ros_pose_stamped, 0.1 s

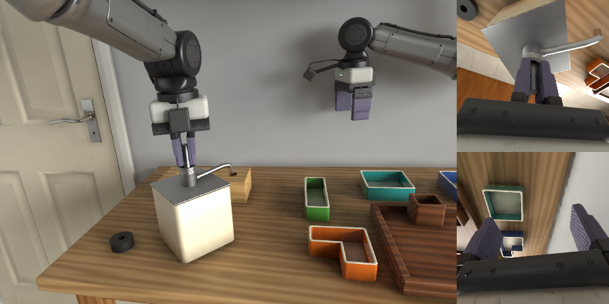R 321 -125 183, 0 0 -100, 83 -56 0, 94. L 356 314 177, 0 0 -100, -49 -87 0, 11. Base. Camera -122 543 361, 78 -53 -33, -58 -81 -8
right_pose: {position: {x: 0.3210, y: -0.1247, z: 0.1831}, orientation: {x: 0.884, y: 0.468, z: 0.001, w: 0.000}}
right_gripper: {position: 0.0940}
left_pose: {position: {x: 0.3561, y: 0.3144, z: 0.1775}, orientation: {x: -0.967, y: 0.256, z: -0.001, w: 0.002}}
left_gripper: {position: 0.0110}
base: {forward: 0.0000, left: 0.0000, turn_left: 0.000}

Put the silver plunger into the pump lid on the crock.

right_pose: {position: {x: 0.3211, y: -0.1247, z: 0.1833}, orientation: {x: 0.884, y: 0.468, z: 0.001, w: 0.000}}
left_pose: {position: {x: 0.3562, y: 0.3144, z: 0.1764}, orientation: {x: -0.968, y: 0.251, z: -0.001, w: 0.002}}
left_gripper: {position: 0.0240}
base: {forward: -0.0001, left: -0.0001, turn_left: 0.000}
